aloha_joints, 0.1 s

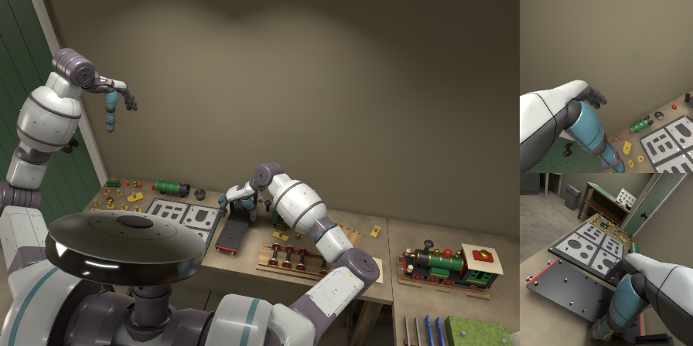R joints 89 31 -61 90 88 -72 -36, 741 -2 66, -1 0 -100, 7 100 0, 101, tips 21 -3 153, 34 119 155, 9 119 155. L joints 105 52 -30 99 64 -109 27, 728 394 476, 0 0 -100, -100 0 0, 119, tips 22 14 152, 33 -129 154, 9 -130 154. Torso joints 442. Base. Camera -212 -284 1115, 75 15 -64, 21 -98 1
[1.825, 0.912, -0.528, 1.728, 1.113, -1.903, 0.473, 1.00, 0.022, 0.014, 0.152, 0.033, -0.129, 0.154, 0.009, -0.130, 0.154, 1.551, 0.546, -1.070, 1.578, 1.532, -1.261, -0.634, 0.85, 0.021, -0.003, 0.153, 0.034, 0.119, 0.155, 0.009, 0.119, 0.155, 0.442, 0.000, 0.000, 0.000]

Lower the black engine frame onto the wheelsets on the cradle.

[1.825, 0.912, -0.528, 1.728, 1.113, -1.903, 0.473, 1.00, 0.022, 0.014, 0.152, 0.033, -0.130, 0.154, 0.009, -0.130, 0.154, 1.529, 0.544, -1.074, 1.568, 1.520, -1.243, -0.651, 0.85, 0.021, -0.003, 0.153, 0.034, 0.119, 0.155, 0.009, 0.118, 0.155, 0.442, 0.000, 0.000, 0.000]
